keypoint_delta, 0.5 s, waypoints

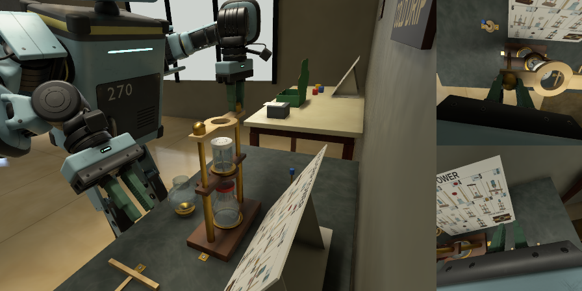R -145 238 321, 56 77 -33, -51 0 -86, 18. L 39 165 669, -1 100 0, -63 0 -78, 28. Base. Camera 519, -3 39 92, 100 7 0

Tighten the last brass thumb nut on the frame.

R500500500 L498500501489500546513500452 B500500500
